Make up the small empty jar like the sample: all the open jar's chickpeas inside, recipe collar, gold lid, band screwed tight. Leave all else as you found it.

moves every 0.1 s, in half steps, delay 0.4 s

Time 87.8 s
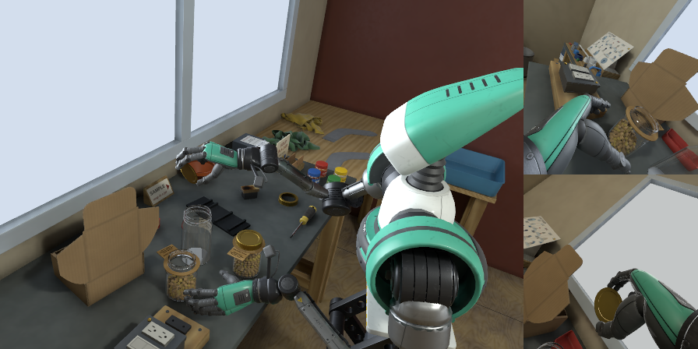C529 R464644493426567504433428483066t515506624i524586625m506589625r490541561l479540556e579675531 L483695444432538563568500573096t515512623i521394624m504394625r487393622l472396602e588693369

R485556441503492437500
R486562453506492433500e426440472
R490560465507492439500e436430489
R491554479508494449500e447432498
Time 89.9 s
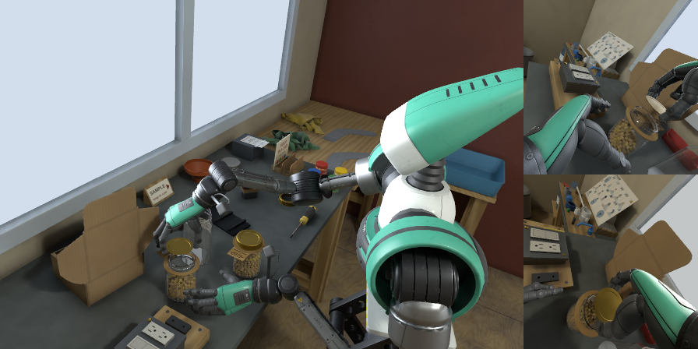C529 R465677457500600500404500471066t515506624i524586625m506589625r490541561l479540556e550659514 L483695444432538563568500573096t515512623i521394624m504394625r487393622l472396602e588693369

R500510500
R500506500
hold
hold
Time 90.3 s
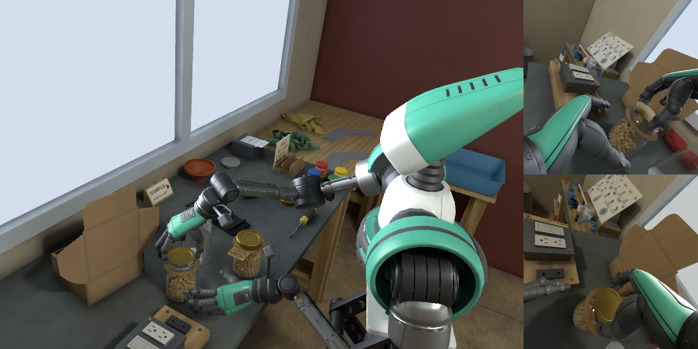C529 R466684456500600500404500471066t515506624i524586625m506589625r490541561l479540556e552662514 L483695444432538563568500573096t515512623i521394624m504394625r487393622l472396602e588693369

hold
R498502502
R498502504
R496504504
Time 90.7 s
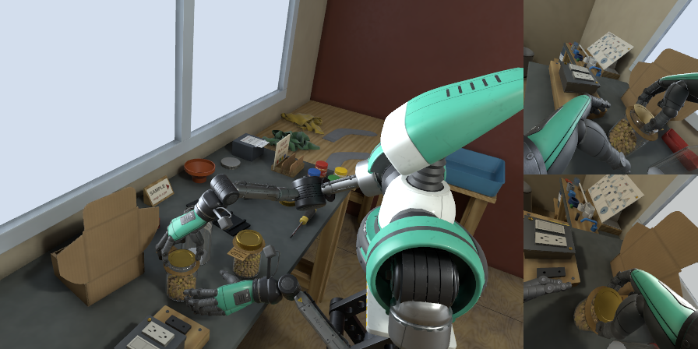C529 R466685456500600500404500471066t515506624i524586625m506588625r490541561l479540556e552662514 L483695444432537563568500573096t515512623i521394624m504394625r487393622l472396602e588693369

R496504504
R498506504
hold
R498506502
hold
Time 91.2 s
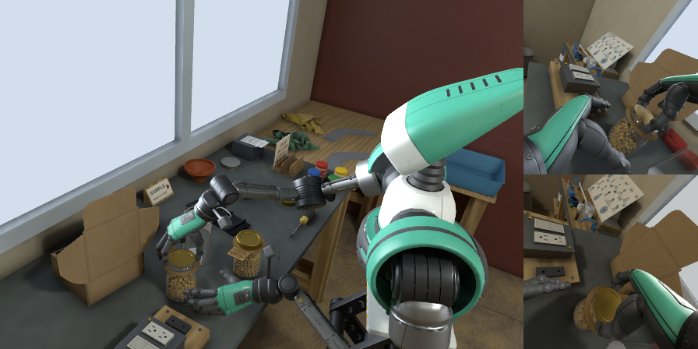C529 R466685456500600500404500471066t516506624i524585625m506588625r490541561l479540556e552662514 L484695444432537563568500573096t515512623i521394624m504394625r487393622l472396602e588693369

hold
hold
Rt499503500i500499500m500499500
Rt500499500i499500500m500499500
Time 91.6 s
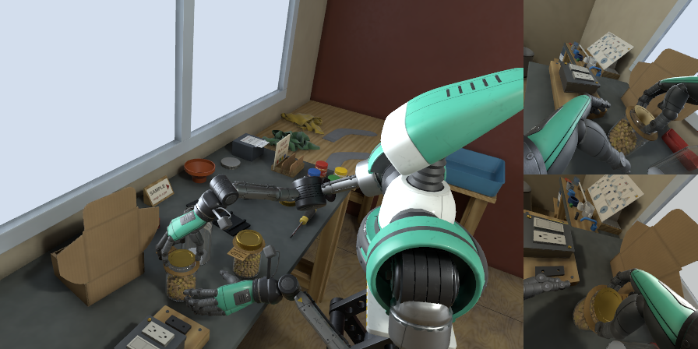C529 R466686457500600500404500471066t516506624i524585625m506588625r490541561l479540556e552663514 L483695444432537563568500573096t515512623i521394624m504394625r487393622l472396602e588693369

R500500502i500501500m500501500
R500498502t500498500i500502500m500502500
R500490500t500498500i500503500m500503500
R500482500t500497500i500503500m500503500
R506464497500500498500t499493500i500509500m500508500r500500502l500500502
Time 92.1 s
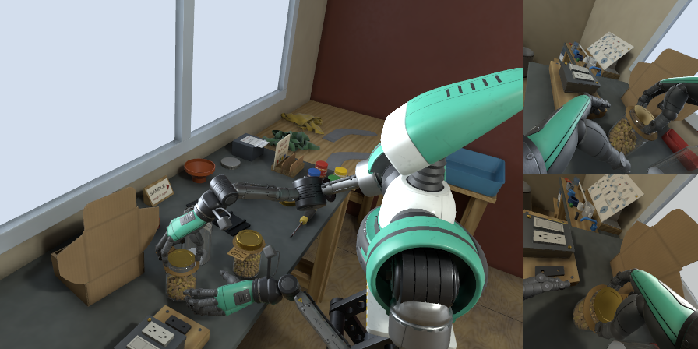C529 R465686457500600500404500471067t516505624i524585625m507588625r490541561l479540556e552663514 L483695444432537563568500573096t515512623i521394624m504394625r487393622l472396602e588693369

R512446497500498496500t499489500i500510501m500512500
R526428499501496490500i500508500m500508500r500500502l500499502
R541418503500494486500i500505500r500500502l500500502
R560414511500492482500l500500502
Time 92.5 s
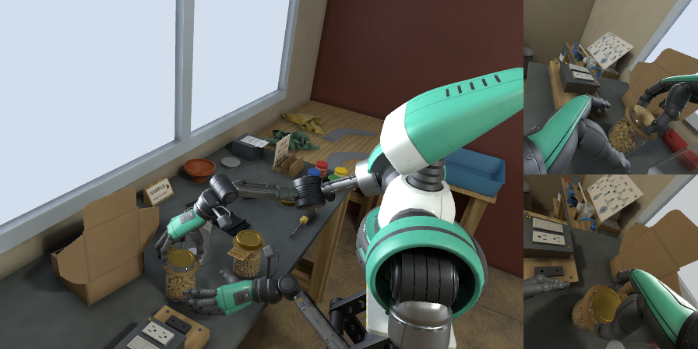C529 R465684457500600500404500471072t517503624i524589625m507591625r490541561l479540556e552662514 L483695444432538563568500573096t515512623i521394624m504394625r487393622l472396602e588693369

R575416523499490478500r500500502
R583424539499488476500r500499501l500499501e500474532
R586434550497488478500e509462559
R588446564496488480500e527450590
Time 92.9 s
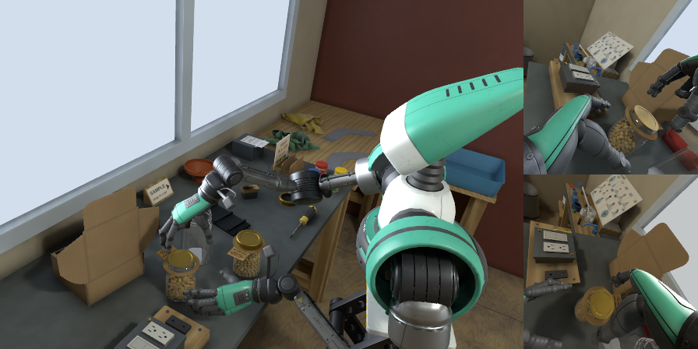C529 R471671457506600500405506469093t515492624i524599626m507601625r490541564l479539558e549657515 L483695444432537563568500573096t515512623i521394624m504394625r487393622l472396602e588693369

R587456576494486483500e545440608
R587466587494486485500e566438613
R583474591492488487500e578458598
R580482595491488489500e586482579
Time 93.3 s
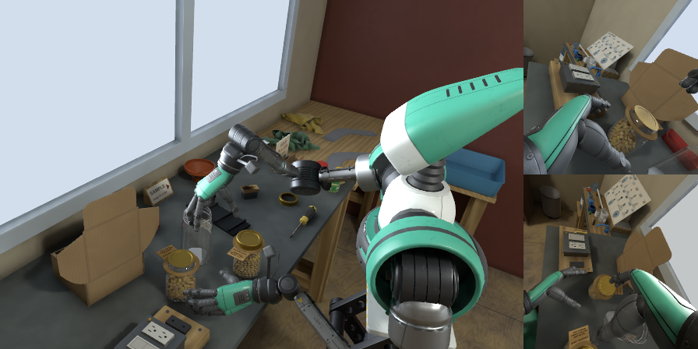C529 R488655464520598500410519461094t516492624i524601626m507601625r490540566l479539560e549651522 L483695444432537563568500573096t515512623i521394624m504394625r487393622l472396602e588693369

R578490598491488491500
R574498602493488493500
R573502604493488495500
R569508607492486497500
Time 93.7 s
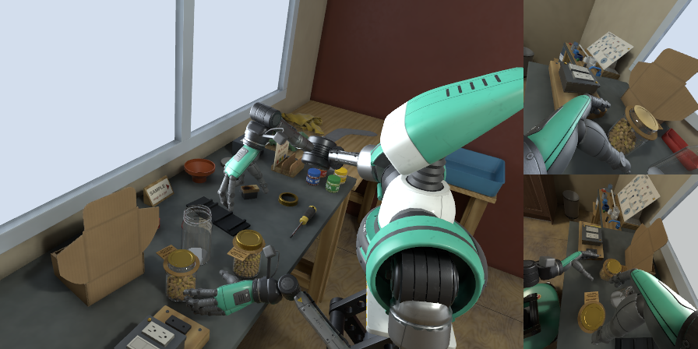C529 R507647481529596499416525452094t516492624i524601626m507601625r490540566l479539560e562640544 L483695444432537563568500573096t515512623i521394624m504394625r487393622l472396602e588692369

R565514609492488499500
R559520606494488501500
R554522598494488501500
R547526595494488503500e619366500
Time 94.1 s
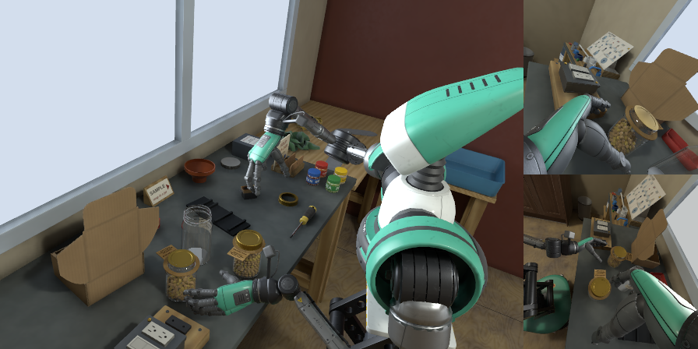C529 R523646502533594496422525443094t516492624i524601626m507601625r490540566l479539560e584639558 L483695444432538563568500573096t515512623i521394624m504394625r487393622l472396602e588693369

R546530597497490506500e601364482
R544534604497490508500e571398474
R541542606497488510500e544444479
R535550609497486510500
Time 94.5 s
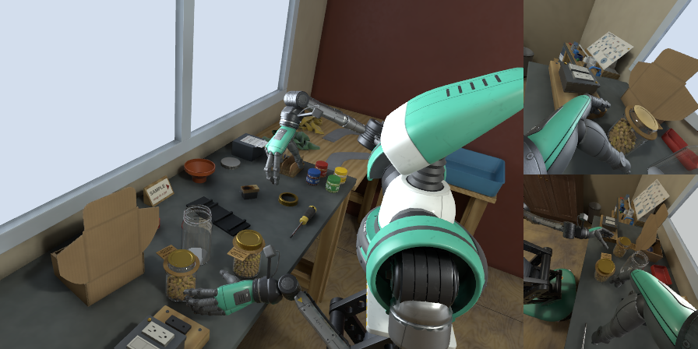C529 R535650524533594494427522435094t516492624i524601626m507601625r490540566l479539560e612627564 L483695444432537563568500573096t515512623i521394624m504394625r487393622l472396602e588693369

R531556607497486512500
R524566604500484514500
R516570599502482516500
R507578592502482518500
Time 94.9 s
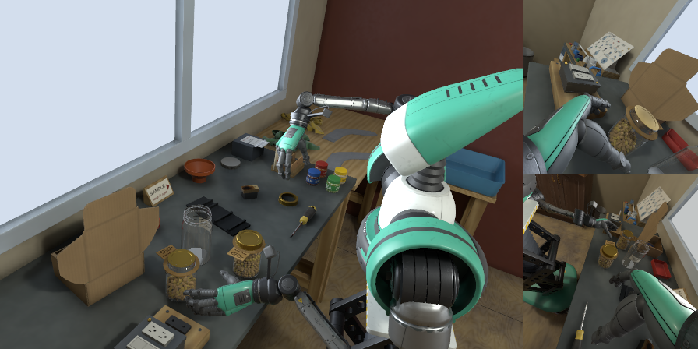C529 R544657545528596494432516429094t516492624i524601626m507601625r490540566l479539560e627605560 L483695444432537563568500573096t515512623i521394624m504394625r487393622l472396602e588693369

R496586585504480520500
R489586576504480520500
R483578560504482518500
R481562543506486515500
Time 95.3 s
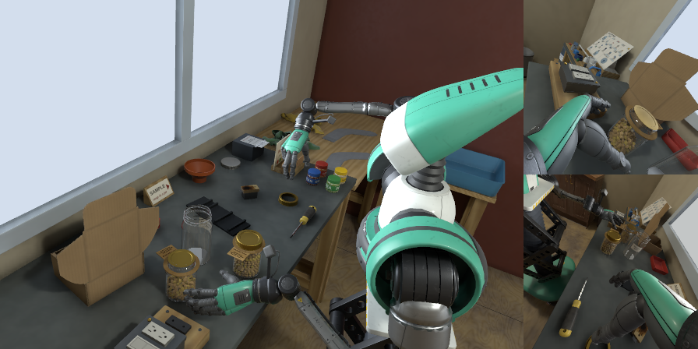C529 R549671567519598495439508421094t516492624i524601626m507601625r490540566l479539560e628607560 L483695444432537563568500573096t515512623i521394624m504394625r487393622l472396602e588693369

R485544526505490511500
R489524513
R495510505
hold
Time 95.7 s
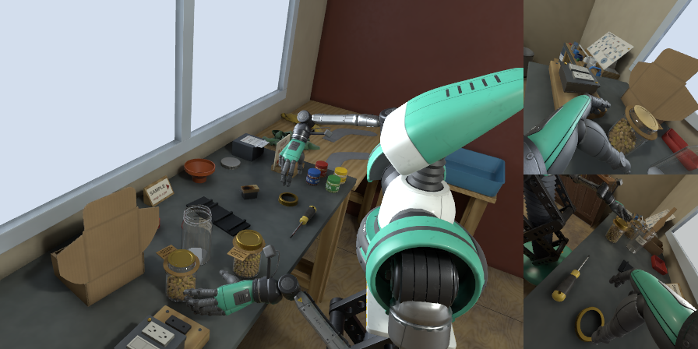C529 R547688584505600498449501414094t516492624i524601626m507601625r490540566l479539560e620619563 L483695444432538563568500573096t515512623i521394624m504394625r487393622l472396602e588693369

hold
R502510500500492502500
R506522499500486502500
R510542499500476500500
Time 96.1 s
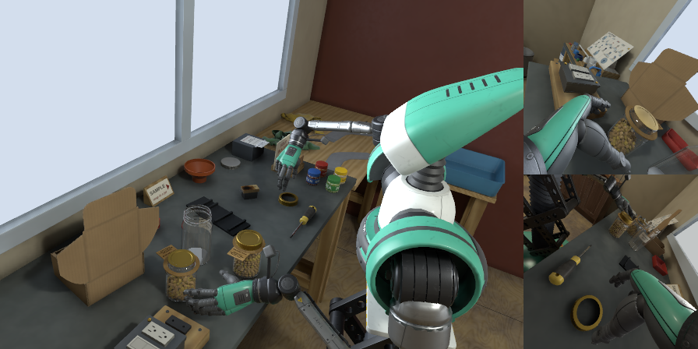C529 R545695588500600500453500412094t516492624i524601626m507601625r490540566l479539560e616624564 L483695444432538563568500573096t515512623i521394624m504394625r487393622l472396602e588693369

R512554501500470500500
R512554499500472500500
R510546499500478500500
R506534499
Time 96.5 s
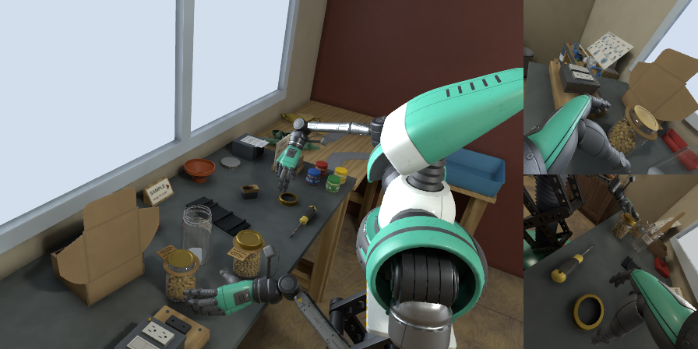C529 R545697588500600500457500410094t516492624i524601626m507601625r490540566l479539560e615626564 L483695444432537563568500573096t515512623i521394624m504394625r487393622l472396602e588693369

R502524500502496498500
R500518500
R498516498500500500500
R500512500
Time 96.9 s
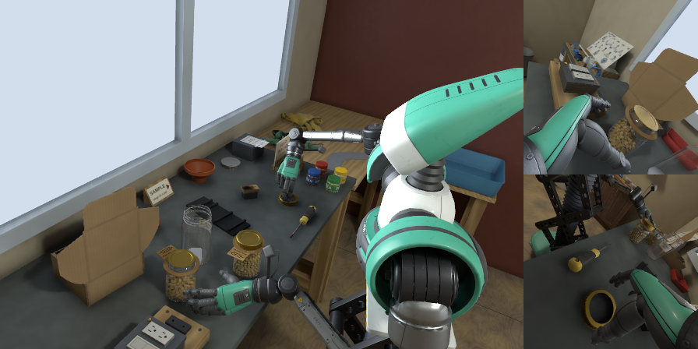C529 R548708588499600500475500403094t516492624i524601626m507601625r490540566l479539560e610633563 L483695444432538563568500573096t515512623i521394624m504394625r487393622l472396602e588693369

R500508500
hold
hold
hold
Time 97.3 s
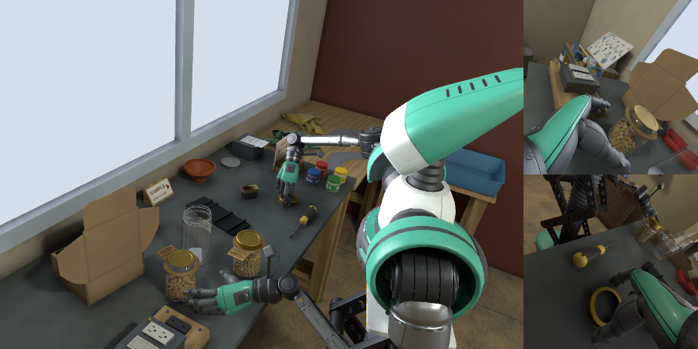C529 R548713588500600500477500403094t516492624i524601626m507601625r490540566l479539560e608636563 L483695444432538563568500573096t515512623i521394624m504394625r487393622l472396602e588693369

Rt499507501i500495500m500495500
Rt499513501i500490500m500489500
Rt500512500i500490500m500488500
Rt500509500i500490500m500489500
Rt500499500i500501500m500499500
